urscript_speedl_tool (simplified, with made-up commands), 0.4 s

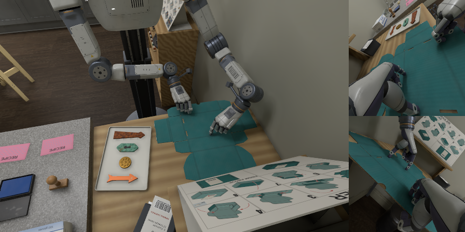R 71 757 583, 15 94 -31, 41 -35 -84, 26, tips 16 18 106, 17 75 106, 6 44 74, -10 40 66, -21 39 60. L 224 731 463, 1 100 -1, 85 0 53, 58, tips 15 3 125, 15 -98 125, 6 -44 73, -10 -40 65, -21 -39 59. Base. Camera 747, 1 81 59, 100 -2 0

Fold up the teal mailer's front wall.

right: speedl(in_tool([-0.006, 0.036, -0.050, 0.08, 0.01, 0.00]), a=5)
right: rq_move(186)
right: set_thumb([0.000, 0.000, 0.000])
right: set_index([0.000, 0.000, 0.000])
right: set_middle([0.000, 0.000, 0.000])
right: set_ring([0.000, 0.000, 0.000])
right: set_little([0.000, 0.000, 0.000])
left: speedl(in_tool([0.000, 0.000, 0.000, 0.00, 0.00, 0.00]), a=5)
left: rq_move(153)
left: set_thumb([0.002, 0.000, 0.001])
left: set_index([0.002, 0.001, 0.002])
left: set_middle([0.000, 0.000, -0.006])
left: set_ring([0.000, 0.000, -0.006])
left: set_little([0.002, -0.003, -0.007])
set_base([0.000, 0.000, 0.000])
